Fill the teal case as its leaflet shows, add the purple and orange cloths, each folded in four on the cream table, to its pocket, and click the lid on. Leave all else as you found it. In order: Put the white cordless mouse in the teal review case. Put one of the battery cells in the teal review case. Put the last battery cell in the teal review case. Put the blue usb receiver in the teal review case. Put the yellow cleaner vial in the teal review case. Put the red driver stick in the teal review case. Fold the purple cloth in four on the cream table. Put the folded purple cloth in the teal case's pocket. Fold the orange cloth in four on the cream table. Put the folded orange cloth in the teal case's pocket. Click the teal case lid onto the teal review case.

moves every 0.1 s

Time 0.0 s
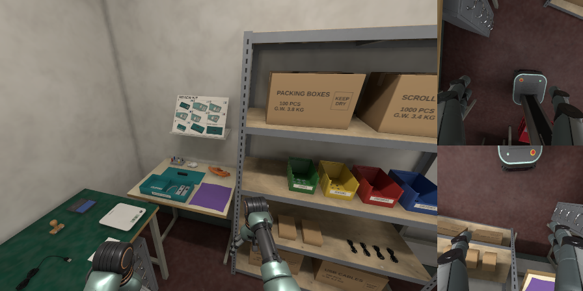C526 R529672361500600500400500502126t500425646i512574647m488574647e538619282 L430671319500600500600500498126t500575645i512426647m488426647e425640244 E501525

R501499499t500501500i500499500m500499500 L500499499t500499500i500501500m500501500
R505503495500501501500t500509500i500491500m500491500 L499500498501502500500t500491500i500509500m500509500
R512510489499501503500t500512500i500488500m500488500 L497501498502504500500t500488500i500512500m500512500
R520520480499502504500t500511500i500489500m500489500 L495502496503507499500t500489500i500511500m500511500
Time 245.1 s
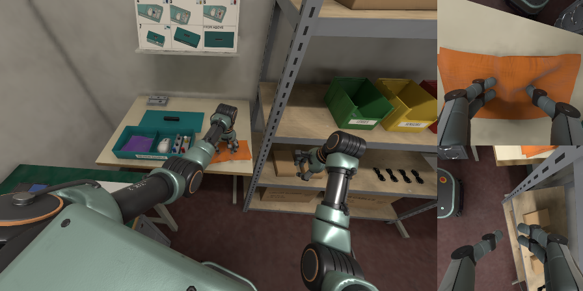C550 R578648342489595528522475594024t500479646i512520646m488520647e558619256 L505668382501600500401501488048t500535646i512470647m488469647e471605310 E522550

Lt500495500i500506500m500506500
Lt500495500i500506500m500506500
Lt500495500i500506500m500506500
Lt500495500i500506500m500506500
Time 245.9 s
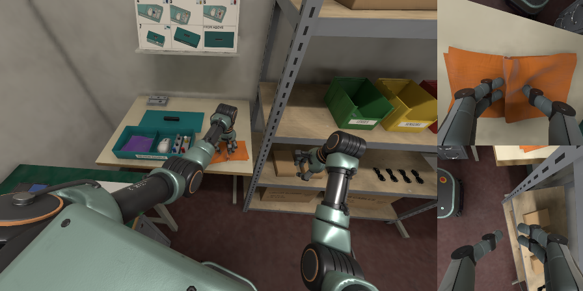C550 R578648342489595528522475594024t500479646i512520646m488520647e558619256 L505668382501600500401501488031t500529646i512482647m488480647e471605310 E522550

Li500506500m500506500
Lt500494500i500506500m500506500
Lt500494500i500506500m500506500
Li500506499m500507499
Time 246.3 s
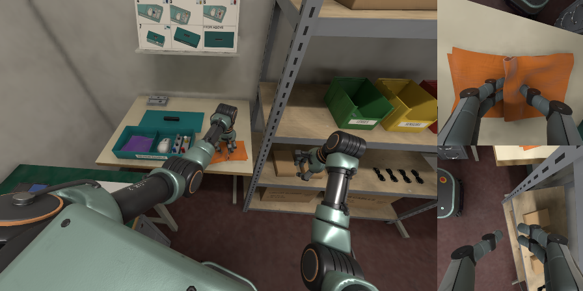C550 R578648342489595528522475594024t500479646i512520646m488520647e558619256 L505668382501600500401501488021t500525646i512487647m488486647e471605310 E522550

Lt500499499i500507499m500507499
Li500506499m500507499
Li500505500m500505500
Lt500501500i500505500m500505500
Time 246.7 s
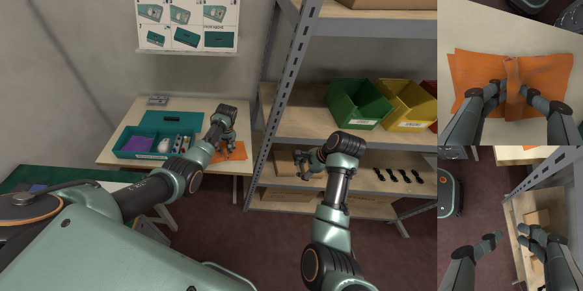C550 R578648342489595528522475594024t500479646i512520646m488520647e558619256 L505668382502600500401502488013t500524645i512495647m488494647e471605310 E522550

Li500505500m500505500
Li500502500m500503500
L498503498500500500500t500490497i500507496m500507496
Lt500479493i500514492m500514492
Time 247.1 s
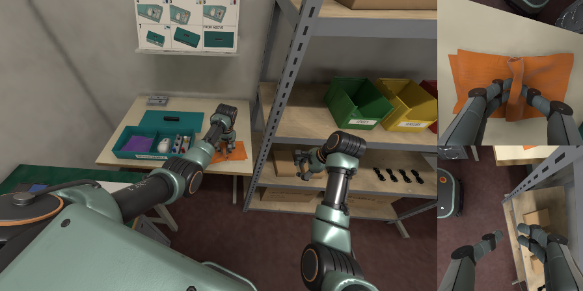C550 R578648342489595528522475594024t500479646i512520646m488520647e558619256 L506668382502600501401502488009t500524645i512498646m488497646e471606309 E522550

Lt500474489i500518489m500519489
hold
Li500516491
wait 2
L499491498
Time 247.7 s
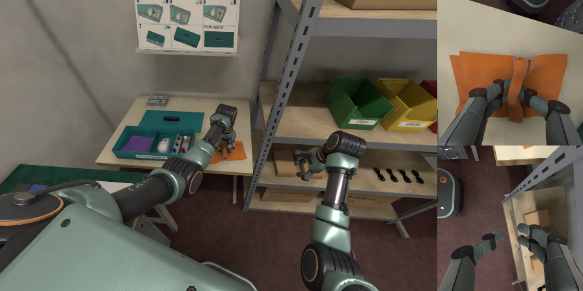C550 R578648342489595528522475594024t500479646i512520646m488520647e558619256 L505668382502600501401502488000t500517643i512501645m488499645e471606309 E522550

L499480498
L500471499
L499468498t500480491
L499464498501498500500
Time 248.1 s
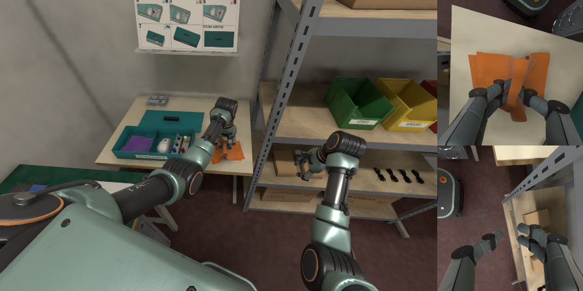C550 R578648342489595528522475594024t500479646i512520646m488520647e558619255 L505660381502600500401502488000t500517643i512501645m488499645e471606308 E522550

L499463497502496500500
L500461495504492500500
L499462492506488500500
L496469486507482499500
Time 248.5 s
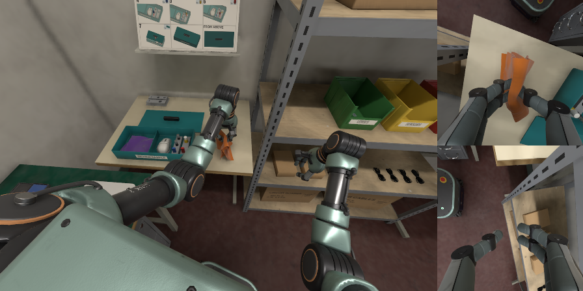C550 R578648342489595527522475594024t500479646i512520646m488520647e558619255 L505643380502600506403503478000t500517643i512501645m488499645e472607306 E522550

L493480482507478496500
L491489479507476493500
L490495479506477491500
L490498478504477489500
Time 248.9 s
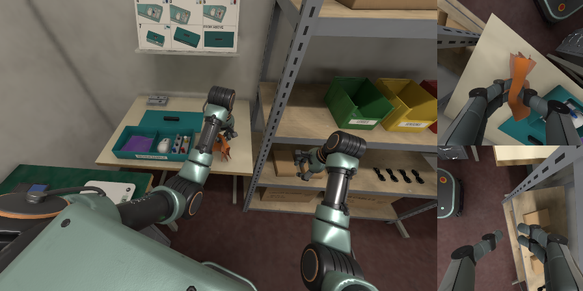C550 R578648342489595528522475594024t500479646i512520646m488520647e558619256 L502637373507598518415515449000t500517643i512501645m488499645e470616297 E522550

L490498479503477488500
L492498483502481489500
L494499487501486491500
L496499492501493495500
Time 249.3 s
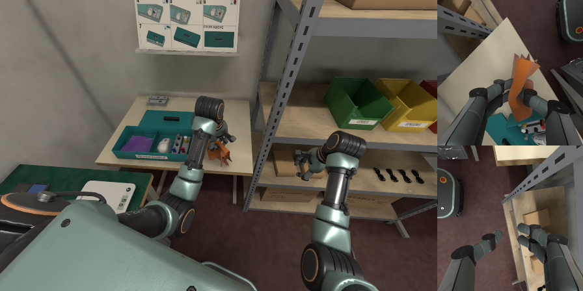C550 R578648342489595528522475594024t500479646i512520646m488520647e558619256 L499637366516596524436529429000t500517643i512501644m488499645e465622288 E522550

hold
L500499499500500500500
hold
hold
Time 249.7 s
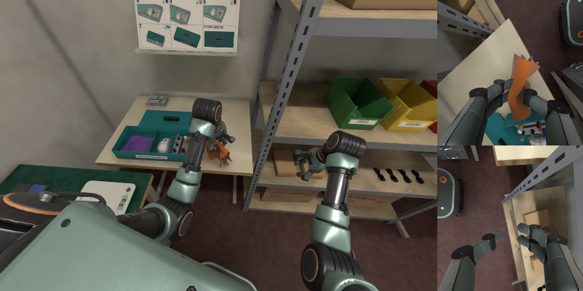C550 R578648342489595528522475594024t500479646i512520646m488520647e558619256 L499637365517595525438530428000t500517643i512501644m488499645e464623287 E522550

hold
hold
hold
hold
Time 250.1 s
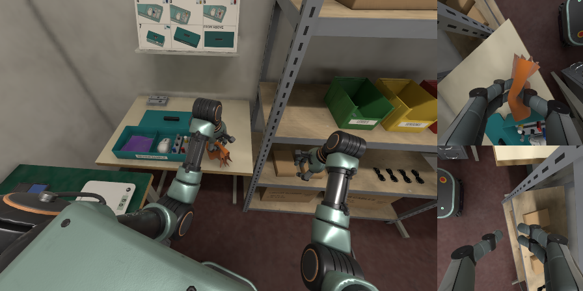C550 R578648342489595528522475594024t500479646i512520646m488520647e558619256 L499637365517595525438530428000t500517643i512501644m488499645e464623287 E522550

hold
hold
hold
hold
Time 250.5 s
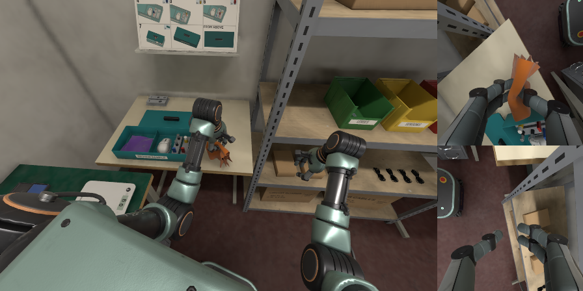C550 R578648342489595528522475594024t500479646i512520646m488520647e558619256 L499637365517595525438530428000t500517643i512501644m488499645e464623287 E522550

hold
L496500491499493497500
L493501481498486494500
L491503474498481491500
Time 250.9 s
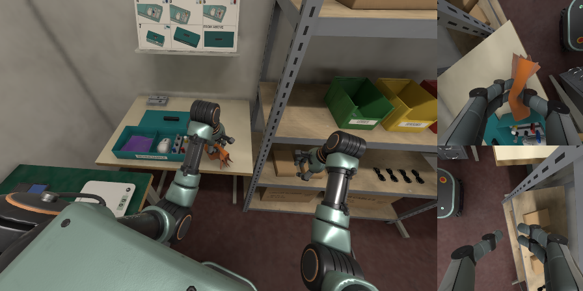C550 R578648342489595527522475594024t500479646i512520646m488520647e558619255 L497637362519595525446531422000t500517643i512502644m488499645e463625284 E522550

L491504469497478488500
L492507468494477487500
L495510470492478488500
L497519474488480492500
